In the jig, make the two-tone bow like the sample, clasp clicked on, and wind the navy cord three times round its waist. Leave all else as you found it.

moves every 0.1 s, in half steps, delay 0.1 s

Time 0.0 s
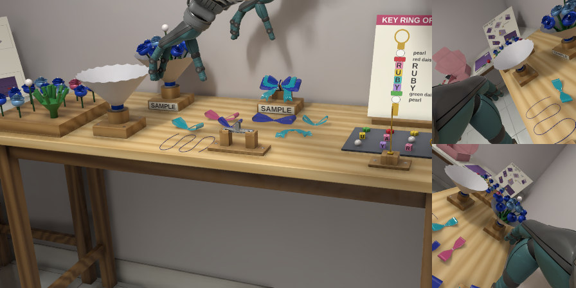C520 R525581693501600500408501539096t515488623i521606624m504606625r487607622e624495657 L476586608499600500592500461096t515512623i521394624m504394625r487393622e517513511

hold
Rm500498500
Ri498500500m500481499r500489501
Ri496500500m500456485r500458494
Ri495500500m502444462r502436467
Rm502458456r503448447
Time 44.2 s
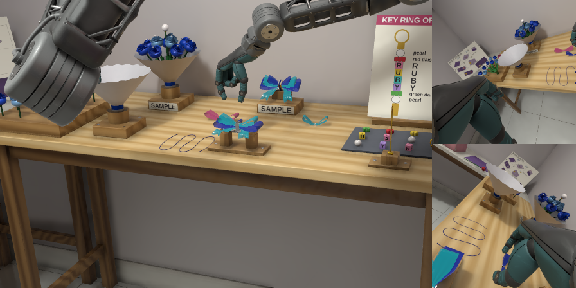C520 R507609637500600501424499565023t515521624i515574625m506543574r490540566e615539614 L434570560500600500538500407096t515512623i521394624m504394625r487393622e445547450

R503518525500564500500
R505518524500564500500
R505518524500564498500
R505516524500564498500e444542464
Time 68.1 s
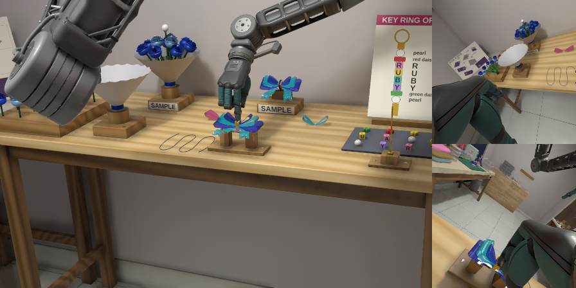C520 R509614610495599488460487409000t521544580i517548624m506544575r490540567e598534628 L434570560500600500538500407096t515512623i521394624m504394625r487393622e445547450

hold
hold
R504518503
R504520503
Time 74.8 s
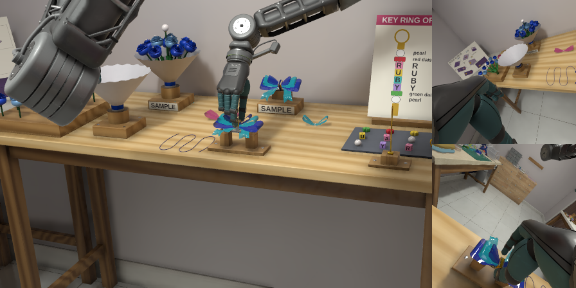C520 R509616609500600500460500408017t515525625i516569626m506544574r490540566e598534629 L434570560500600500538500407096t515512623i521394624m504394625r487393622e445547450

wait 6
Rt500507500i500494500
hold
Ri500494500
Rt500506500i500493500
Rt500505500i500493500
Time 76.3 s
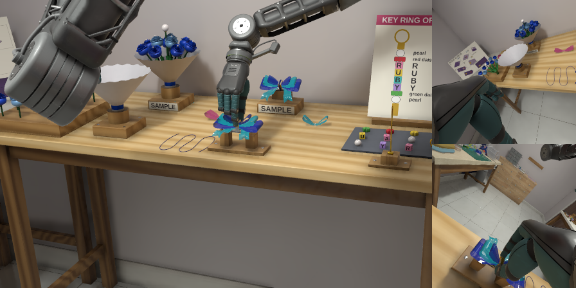C520 R509616609500600500460500408007t515531625i515562626m506544574r490540566e598534629 L434570560500600500538500407096t515512623i521394624m504394625r487393622e445547450

Rm500500497r500500497
hold
hold
R500498500m500500498r500501499
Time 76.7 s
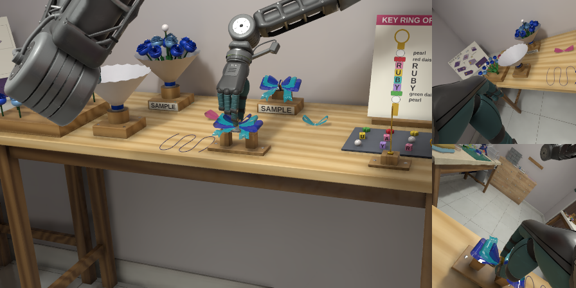C520 R509616610500600500460500408007t515531625i516562626m506544570r490540562e598534629 L434570560500600500538500407096t515512623i521394624m504394625r487393622e445547450

R500494500
R500494500
R500494500
hold
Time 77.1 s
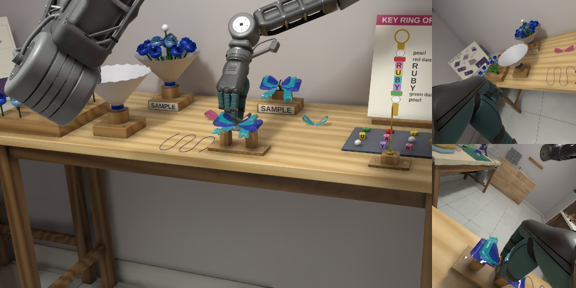C520 R509615610500600500460500408007t515531625i516562626m506544568r490541561e598533629 L434570560500600500538500407096t515512623i521394624m504394625r487393622e445547450

hold
hold
R500498500
R500496500
R500500500
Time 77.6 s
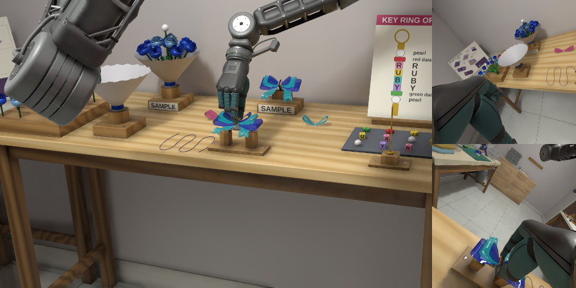C520 R509615609500600500460500408007t515531625i516562626m506544568r490541561e598533629 L434570560500600500538500407096t515512623i521394624m504394625r487393622e445547450

R500504500
R500506498
R500506500
R500506500
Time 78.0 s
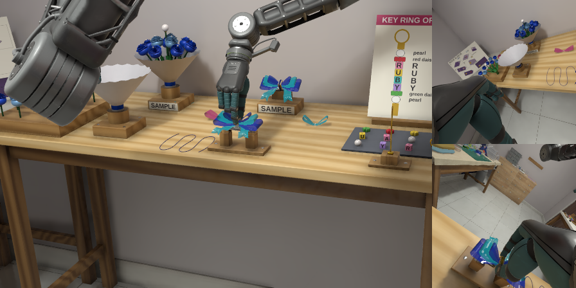C520 R509615609500600500460500408007t515531625i516562626m506544568r490541561e598533629 L434570560500600500538500407096t515512623i521394624m504394625r487393622e445547450

hold
hold
hold
Rt500502499i500498499
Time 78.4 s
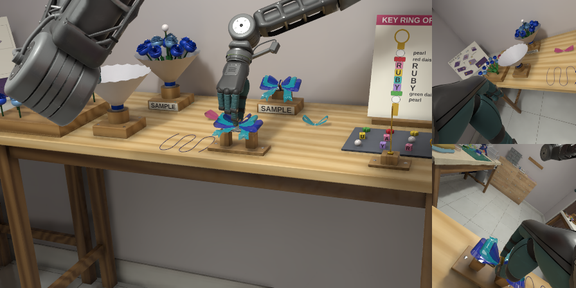C520 R509616609500600500460500408007t515531625i516562626m506544568r490541561e598534629 L434570560500600500538500407096t515512623i521394624m504394625r487393622e445547450

Rt501500500i500499500
Rt500498500i500502500
Rt500496500i500504500
Rt500491500i500509500m500500502r500500501
Rt500494500r500499503
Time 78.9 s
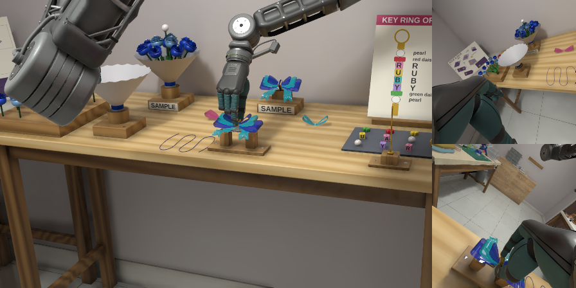C520 R509616609500600500460500408010t515529625i516564626m506544568r490541561e598534629 L434570560500600500538500407096t515512623i521394624m504394625r487393622e445547450

Ri499504500m500500502r500499504
Rm500500502
Rm500500502r500500502
Rm500500502
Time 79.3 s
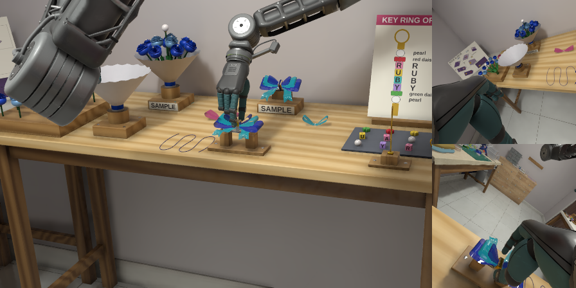C520 R509616609500600500460500408020t515523625i515571626m506544571r490540565e598534629 L434570560500600500538500407096t515512623i521394624m504394625r487393622e445547450

Rm500500502r500500501
Rm500500502
Rm500500502
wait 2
R500488500
R500474502496500501500
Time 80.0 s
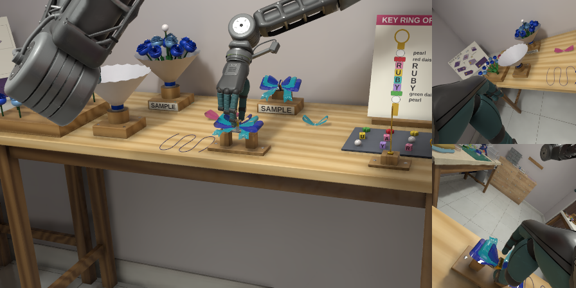C520 R509616609500600500460500408020t515523625i515571626m507543574r490540566e598534629 L434570560500600500538500407096t515512623i521394624m504394625r487393622e445547450

R500466508478500510500
R502468511464500515500
R502480509473500513500
R500492502489500506500
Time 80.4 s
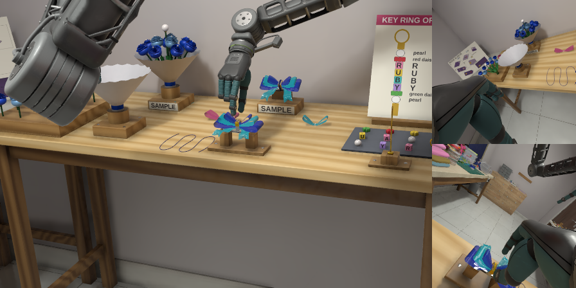C520 R509609610493598483461482410020t515523625i515571626m507543574r490540566e600532629 L434570560500600500538500407096t515512623i521394624m504394625r487393622e445547450

hold
hold
hold
Rt515506500i500506500m500499504r500500501
Rt539524493i499537495m498509530r500499516
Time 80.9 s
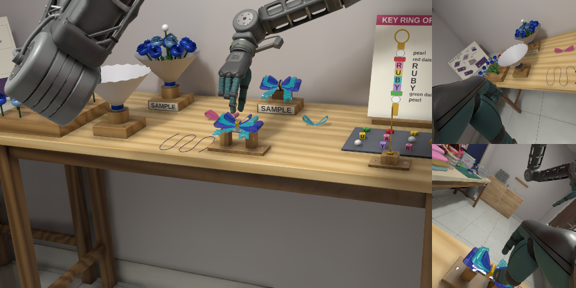C520 R509609610492598481461479410019t515523625i515571626m507543574r490540566e600533629 L434570560500600500538500407096t515512623i521394624m504394625r487393622e445547450

Rt550545477i504557484m496551551r497525548
Rt537559462i509556476m497595533r493577547
Rt504561455i509538476m500595501r493598518
Rt487542468i508517486m502558481r496577488
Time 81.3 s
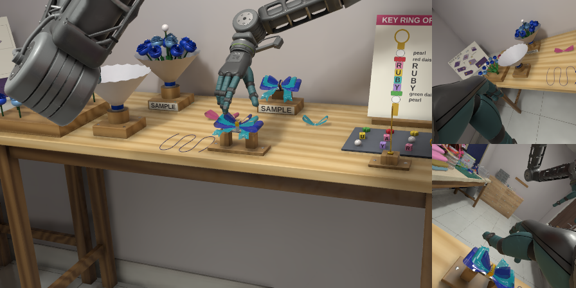C520 R509609610492598481461479410033t572573597i520630609m502612626r485586621e600533629 L434570560500600500538500407096t515512623i521394624m504394625r487393622e445547450

Rt488518487i504504497
Rt498499501i499488511m500501499r500510491
Rt498486510i492460525m499463517r500482511
Rt490472513i492430526m500415504r504430513
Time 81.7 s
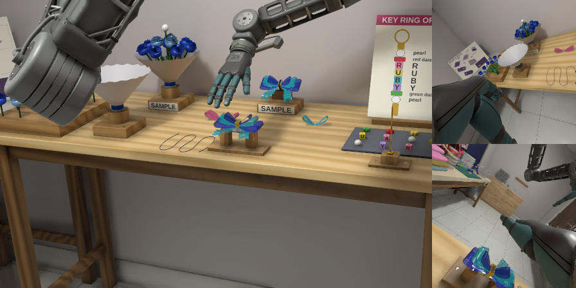C520 R509609610492598481461479410024t560601576i524634607m504645610r483640602e600533629 L434570560500600500538500407096t515512623i521394624m504394625r487393622e445547450

Rt477461509i496421512m502406469r507404480
Rt466455496i499446501m503437450r506425454
Rt475468495i500477497r504468452
Rt486483495i499495499r501495477
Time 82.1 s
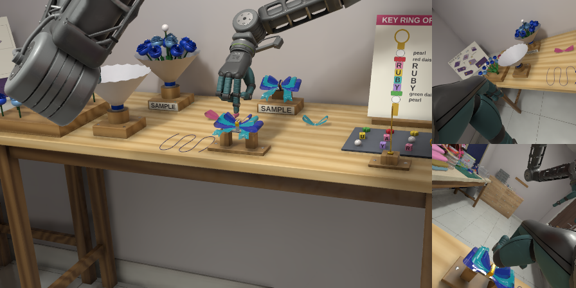C520 R509609610492598481461479410000t532557585i517553626m506545582r490541581e600533629 L434570560500600500538500407096t515512623i521394624m504394625r487393622e445547450

Rt495495498i500498499m500500496r500500492
R500502500t498498499
R500514500t497498498i501497499m500500499
R500526500
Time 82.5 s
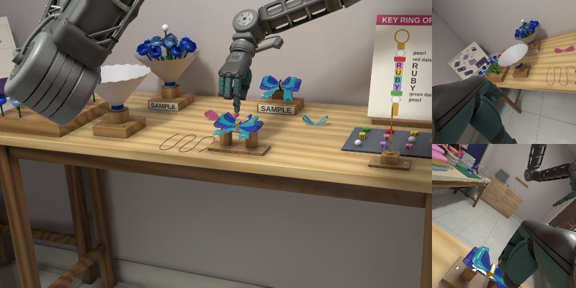C520 R509609610492598481461479410000t523546582i517550625m506544574r490540567e600533629 L434570560500600500538500407096t515512623i521394624m504394625r487393622e445547450

R500520500
R500508500i500499500
Ri500498500
Ri500499500
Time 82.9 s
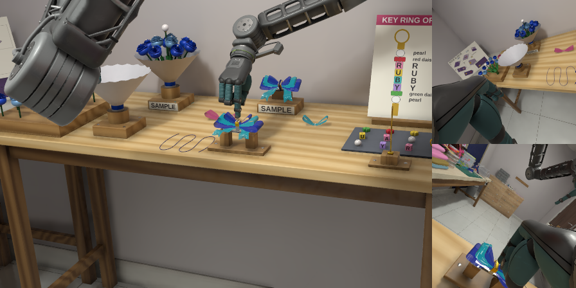C520 R509613610492598481461479410000t521545580i517549625m506544574r490540567e599535628 L434570560500600500538500407096t515512623i521394624m504394625r487393622e445547450

hold
R500504502
R502508502
R502508502
R500506500
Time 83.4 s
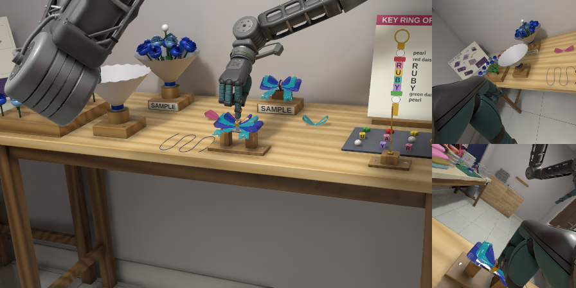C520 R509613611492598481461479410000t521545580i517548625m506544574r490540567e599535627 L434570560500600500538500407096t515512623i521394624m504394625r487393622e445547450

R500506502
R502508502
R502508502
R502510502
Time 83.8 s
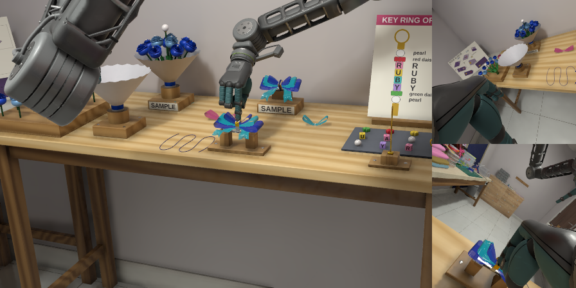C520 R509614611492598481461479410000t521545580i517548625m506544574r490540567e598535627 L434570560500600500538500407096t515512623i521394624m504394625r487393622e445547450

R504512503
R503516505
hold
Ri499499499
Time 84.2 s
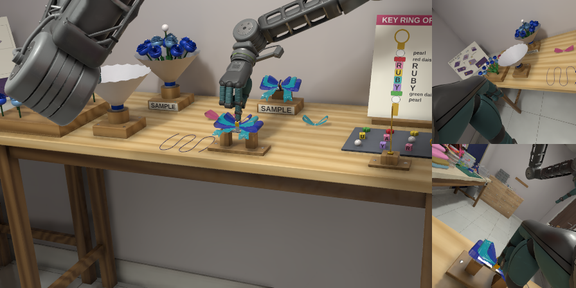C520 R509615611491598480461478410000t521545580i517549625m506544574r490540567e598536627 L434570560500600500538500407096t515512623i521394624m504394625r487393622e445547450

Ri499498499
hold
hold
R504518503
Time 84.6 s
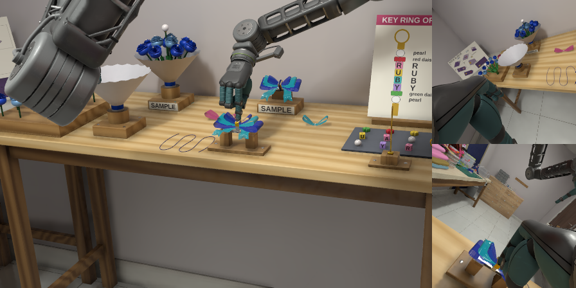C520 R509615611492598480461478411000t521544580i517548624m506544574r490540567e598536627 L434570560500600500538500407096t515512623i521394624m504394625r487393622e445547450

R503522505
R505526505
R505528505
R505532505
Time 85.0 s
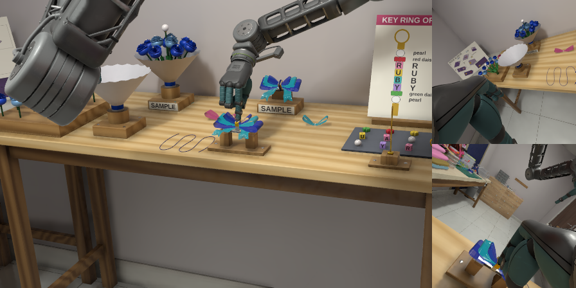C520 R509615611491597479461477411000t521544580i517548624m506544574r490540567e598536627 L434570560500600500538500407096t515512623i521394624m504394625r487393622e445547450

R505536505
hold
Ri500499500
hold
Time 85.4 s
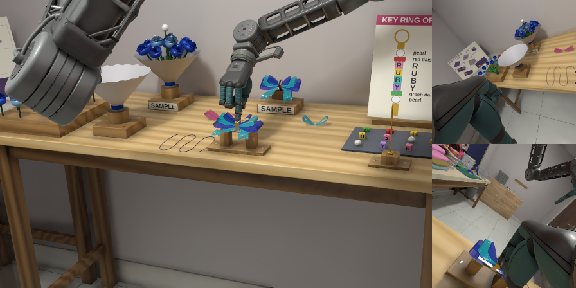C520 R509615611491597478462477411000t521544580i517549625m506544574r490540567e598536627 L434570560500600500538500407096t515512623i521394624m504394625r487393622e445547450

hold
R506540501
R506544501
R506546499i500496498
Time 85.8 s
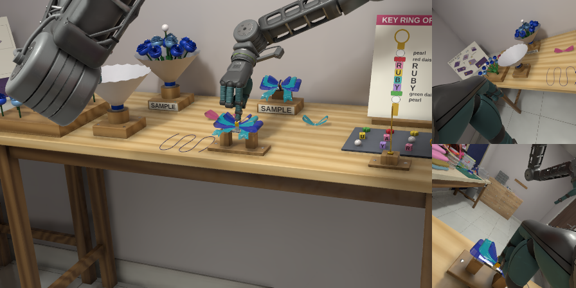C520 R510615612491597478462477411000t521544580i517551625m506544574r490540567e598536627 L434570560500600500538500407096t515512623i521394624m504394625r487393622e445547450

R506550499i500495498
R507554497
R506556499i501490496
R499502496500500500500i501492497
